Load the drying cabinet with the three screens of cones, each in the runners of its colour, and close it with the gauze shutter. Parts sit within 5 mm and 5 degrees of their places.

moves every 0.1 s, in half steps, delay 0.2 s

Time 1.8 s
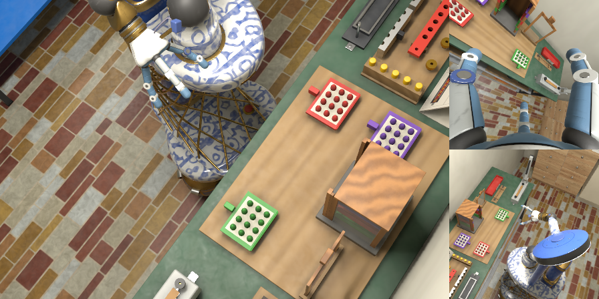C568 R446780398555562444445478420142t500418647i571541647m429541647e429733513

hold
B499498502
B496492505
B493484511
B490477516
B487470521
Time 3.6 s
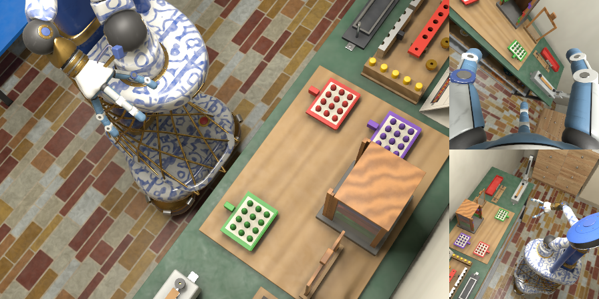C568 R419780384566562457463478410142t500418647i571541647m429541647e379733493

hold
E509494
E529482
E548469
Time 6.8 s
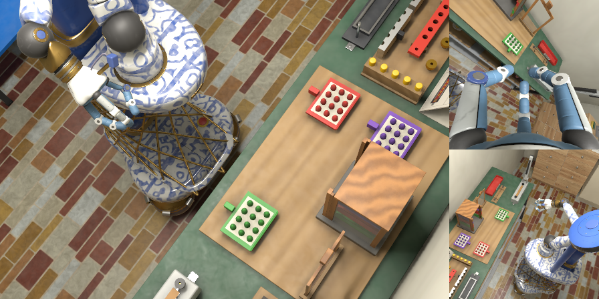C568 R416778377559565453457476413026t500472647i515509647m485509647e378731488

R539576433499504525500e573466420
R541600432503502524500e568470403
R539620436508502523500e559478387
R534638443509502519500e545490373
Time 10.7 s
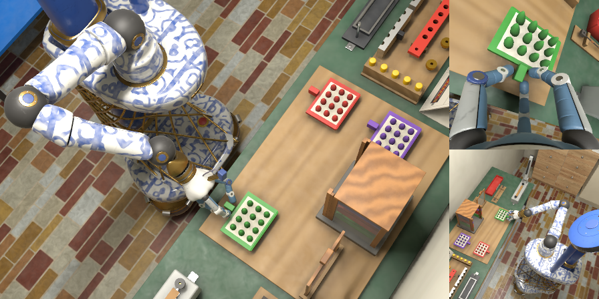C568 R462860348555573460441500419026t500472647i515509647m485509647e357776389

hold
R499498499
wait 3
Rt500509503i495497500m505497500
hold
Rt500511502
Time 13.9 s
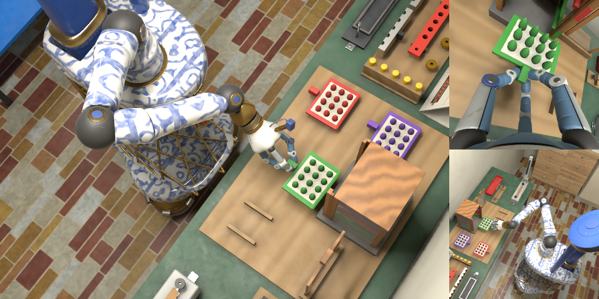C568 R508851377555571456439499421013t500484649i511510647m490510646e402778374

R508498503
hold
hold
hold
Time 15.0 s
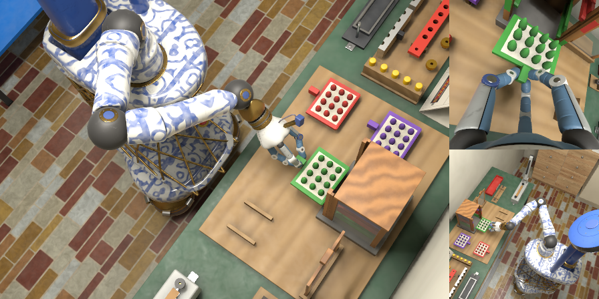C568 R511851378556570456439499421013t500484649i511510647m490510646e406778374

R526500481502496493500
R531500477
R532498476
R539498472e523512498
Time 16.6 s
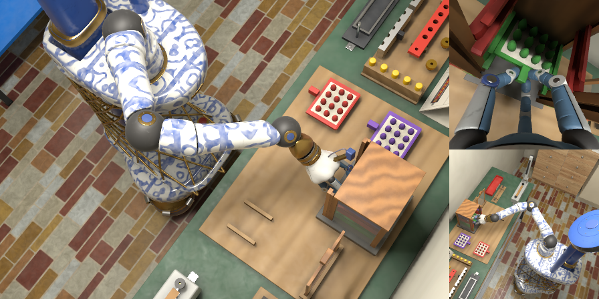C568 R543851356561568460442504418014t500484650i510510647m489510648e425786375

Rt500527484i497484495m504483495
Rt500511492i500488496m503484496
Rt500492497i502488496m503485496
Rt500492497i503490497
Rt500492497i505494499m502489497
Rt500491496i505502502m502497498
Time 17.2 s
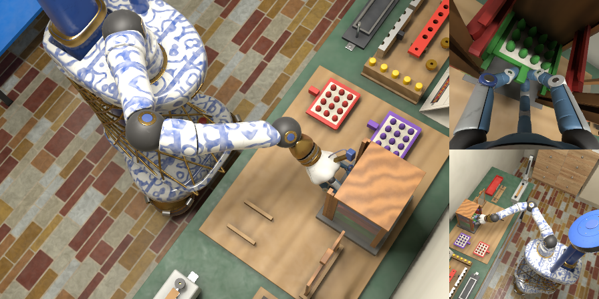C568 R542851355561568460442504418014t500480649i510507646m489507648e425787375

Rt500488498i504510504m503503499
Rt500490502i500515504m504509499
Rt500498504i497505501m500506501
Rm498506501
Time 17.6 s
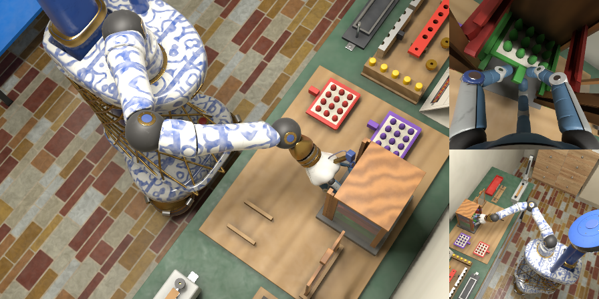C568 R542851355561568459442504419024t500468645i515506647m489506648e425786375

Rt500504501m497501501
Rt500504499i501497498m497498499
Rt500505499m497496499
Ri503498499m497497498
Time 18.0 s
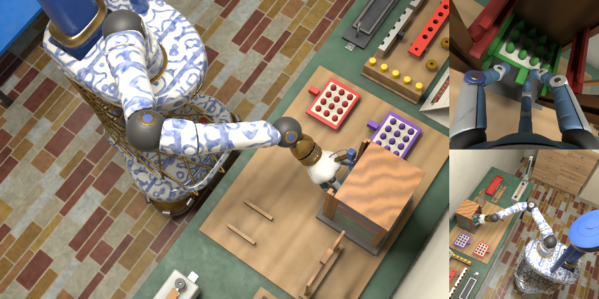C568 R543851355562568460442504418029t500465648i512511648m489513649e425787375

Rt500503499
R496500496m497498498
R492500494m497498499
R480498505m498499500
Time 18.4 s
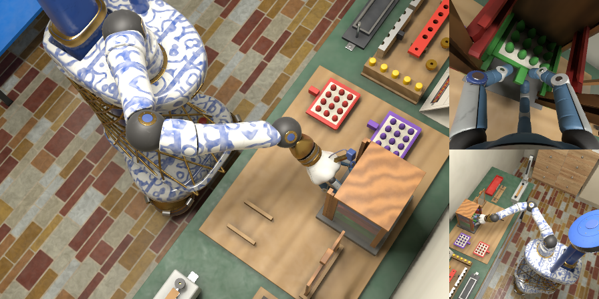C568 R543851355562568460442504418026t500470647i514509647m486509647e425787375

R465498521m500501501
R445498541t500501500e455486493
R432496556e448484494
R434494570500500503500m501500500e453480497
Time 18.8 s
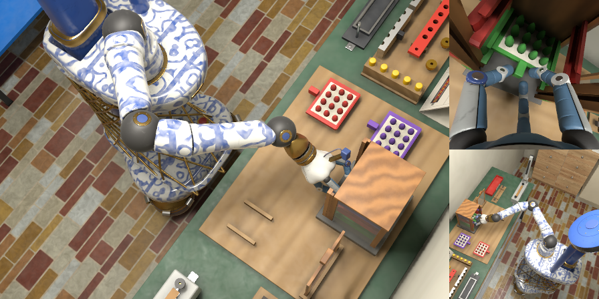C568 R539851356562568460442504418027t500471647i515509647m484508646e421785375

R442492582501500504500e469478502
R457492592503500506500e491476505
R468490598503500506500e511476509
R475488600503502506500e525476512
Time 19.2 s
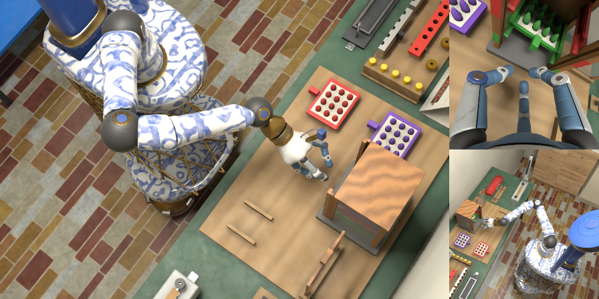C568 R525849370561568459442503418026t500472647i515509647m485509647e411781374

R477488601503502506500e532478514
R477488601503500506500e540480517
R478488603503500506500e546478517
R477488601503502506500e553478522
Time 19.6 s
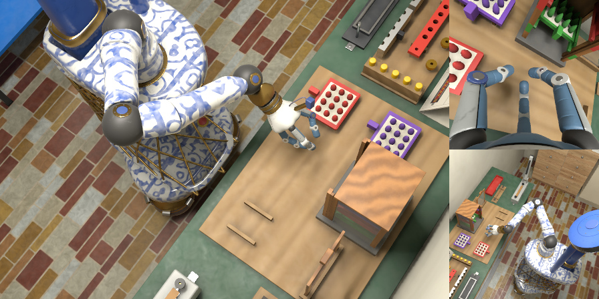C568 R518846394558570460442502419026t500472647i515509647m485508647e417775377

R480492601501502507500e561480525
R487498600501500507500e573488531
R495506597503500506500e581496537
R510518587e586508540
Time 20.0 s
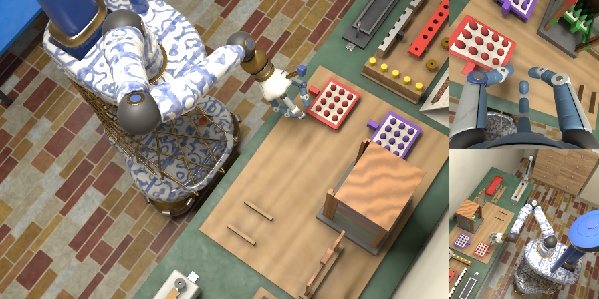C568 R513844413556573460441501419026t500472647i515509647m485508647e426772380

R523528574501500504500e586518540
R522528553
R516520532501500501500
R509508516
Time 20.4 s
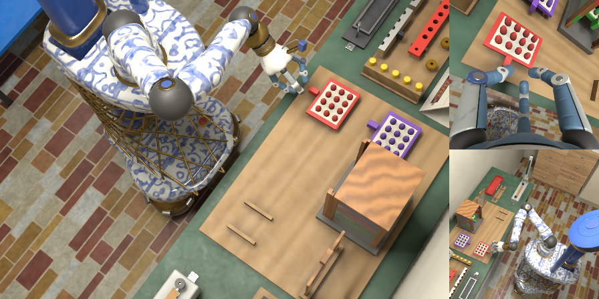C568 R515849433553575461441500419026t500472647i515509647m485508647e447774390

R504502507
hold
R500500500
hold
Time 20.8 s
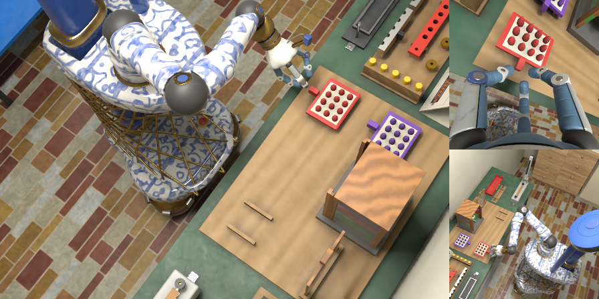C568 R517851436553575461441500419026t500472647i515509647m485508647e449775391

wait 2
R506512495
R513526488
R518534484
R518536484e503528489
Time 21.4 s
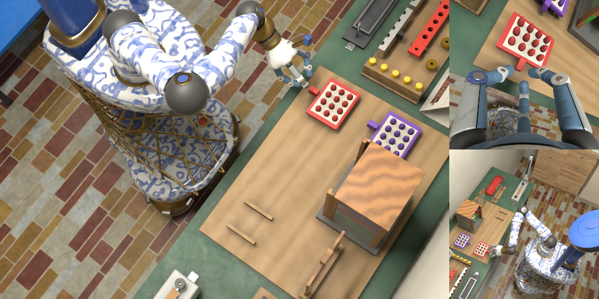C568 R517852436553575461441500419026t500472647i515509647m485508647e450776391

R516528485
R512518489
R506510495
hold
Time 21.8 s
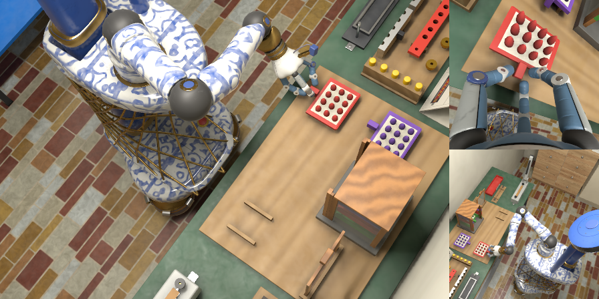C568 R521859432553576461441500420026t500472647i515509647m485508647e451781390

hold
hold
Rt500508503i495497500m505497500
hold
Rt500510502
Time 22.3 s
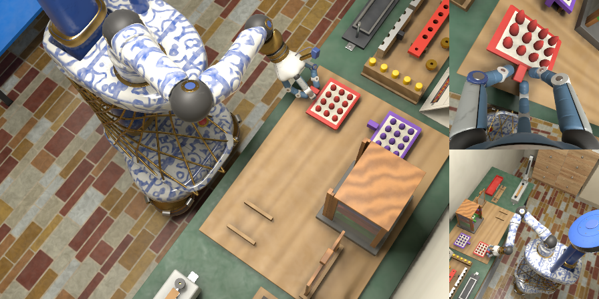C568 R522860432553575461441500419025t500472647i515509647m485508647e451782390

Rt500513499
Rt500515498i498498499m504497499
Rt500517496i497496498m504495498
R500500500t500522491i496493496m505492496
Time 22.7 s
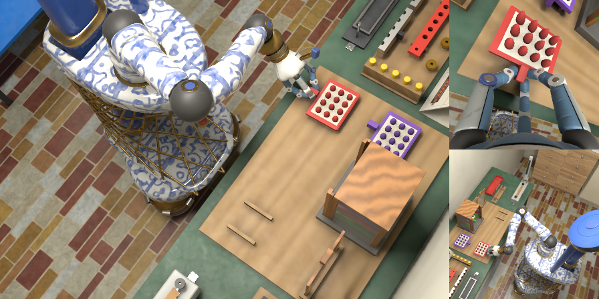C568 R522860432553575461441500419016t500480651i511508648m489509648e451781390

Rt500527486i496490495m506488494
Rt500527485i495486494m505485494
Rt500527485i494482493m505482493
hold
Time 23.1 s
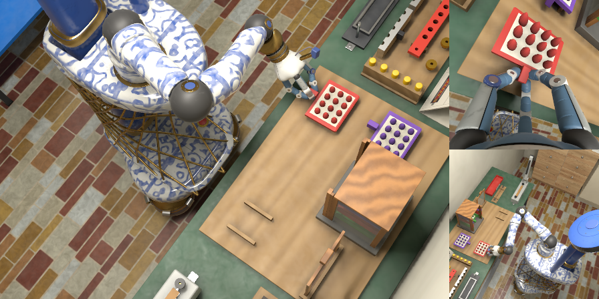C568 R522860432553575461441500419014t500485650i511511647m489511648e451781390

hold
R500478500
R499454499t500512493i499491499m501491498
R494432481t500517490i499487498m501487497e462460489
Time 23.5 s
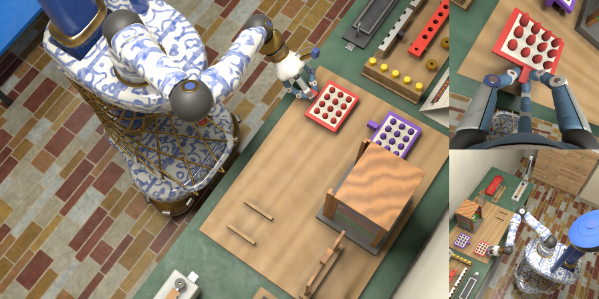C568 R522860432553576461441500419014t500485650i510511647m489511647e451781390

R490424460t500521488i498484497m502484496e441460478
R481440430499502499500t500526485i496483495m503483496
R475460409497502497500t500527484i494482493m505483495
R474470399i493482492m506482494e401484464
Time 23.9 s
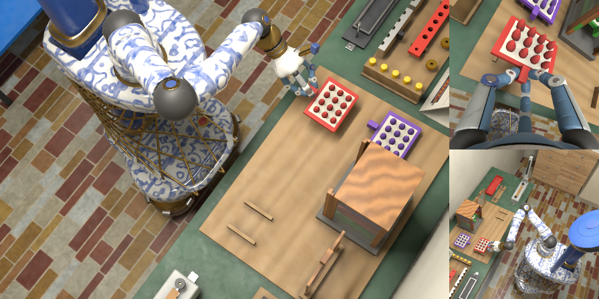C568 R521846426553576461441500420014t500483649i511509648m490510647e443774388

R474474396497502497500e402494468
R474476396e403494475
R472476397496502498500e410494483
R476480402e424500489
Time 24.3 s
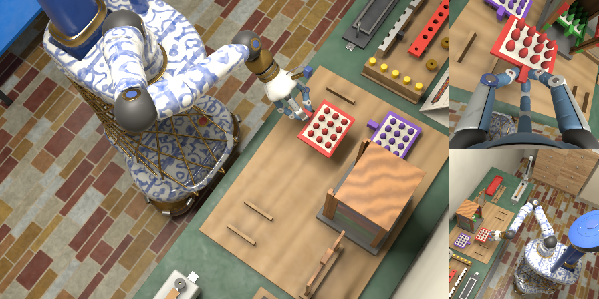C568 R515840404554574460440500420013t500483649i511509648m490509648e423770381

R483486409e435504492
R490492430499500499500e458506496
R496496455
R498498477
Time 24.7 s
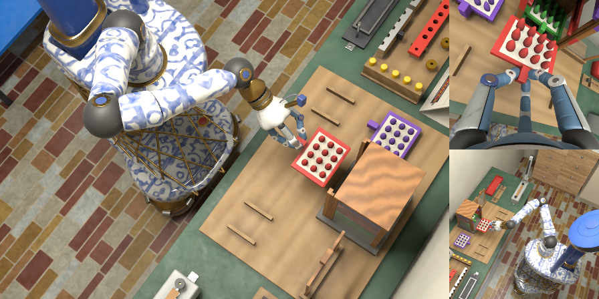C568 R511836383554573458439499421013t500483649i510509648m490509648e406770378

R500500492
hold
hold
hold
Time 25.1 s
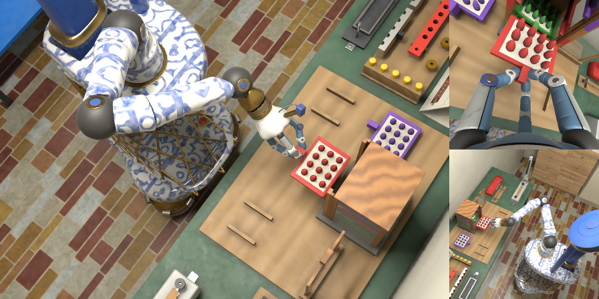C568 R511836379554573458439499421013t500483649i510509648m491509648e402770377

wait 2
R503498497497500494500
R507498493493500490500
R513500488492498488500
R520500484492498488500
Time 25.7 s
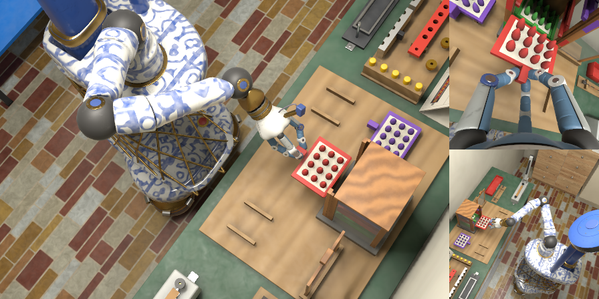C568 R512836378556570456439500421013t500483649i510509648m491509648e402771377

R526500478495500491500
R532498476e519516494
R539498472e526516495
R544500468
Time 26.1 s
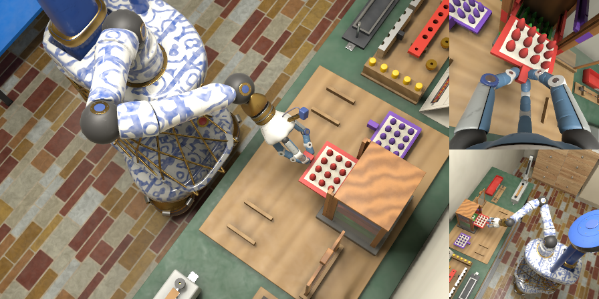C568 R516836374561565454440500420013t500483649i510509648m491509648e403773376

R549500462499500499500
R555498459
R557498455e541516500
R557496455e541520500
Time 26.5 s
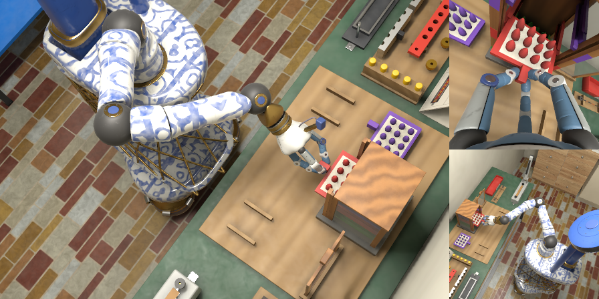C568 R526836367560565454440500420013t500483649i511509648m491509648e410776375

R552496459e540518501
R545498463499500499500e535516503
R536496472
R525496480
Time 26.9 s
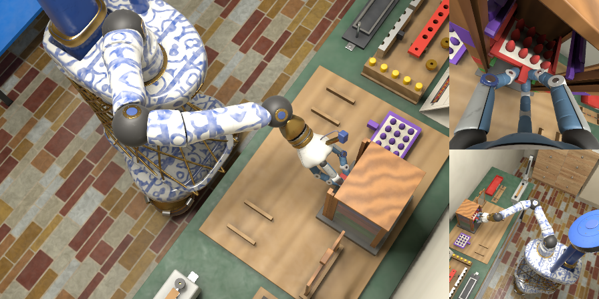C568 R538836359560566455440500420013t500483649i510509648m491509648e419779376

R512496489
hold
hold
Rt500491498i503502500m497502500
